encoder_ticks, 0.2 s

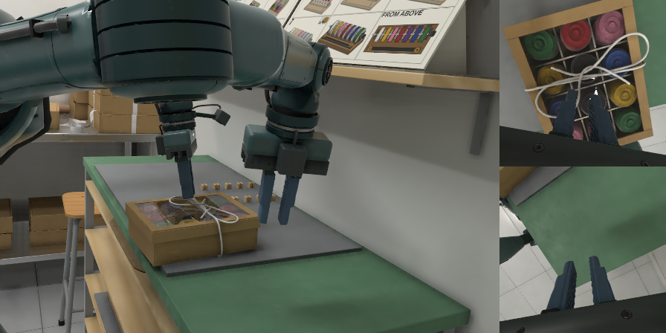R joints 114 62 -111 107 -73 81 -30, 435 -273 160, 0 15 -99, 95 -31 -5, 18. L joints 116 17 -119 110 -82 55 62, 413 13 111, 16 -12 -98, -43 -90 4, 17. Torso joints 386. Base. Camera 106 -809 369, 46 86 -22, 89 -45 9
3342,2754,780,3266,1216,2966,1706,18,3368,2244,692,3304,1117,2678,2755,17,386,0,0,2048

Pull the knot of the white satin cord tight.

3341,2751,781,3270,1215,2961,1717,18,3377,2273,716,3301,1144,2694,2678,17,386,0,0,2048
